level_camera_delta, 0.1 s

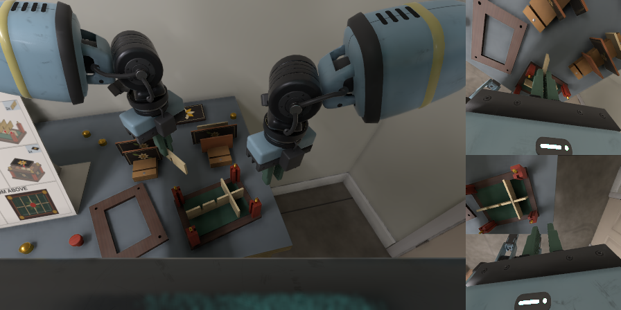R 82 389 271, -1 100 0, 90 1 43, 18. L -153 384 343, -1 100 1, 68 0 73, 4. Base. Head 0 50. Camera 541, 0 76 64, 100 0 0

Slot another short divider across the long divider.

R507496500500500499500 L538512458499523500496 E501500
